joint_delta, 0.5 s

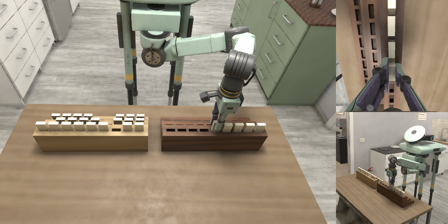R joints -80 109 70 97 68 106 66, 644 216 144, 0 0 -100, 100 0 0, 11. Torso joints 571. Base. Camera 1135 -19 742, -67 8 -74, 4 100 7

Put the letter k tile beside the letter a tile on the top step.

R496489508515509489495489 B500500500
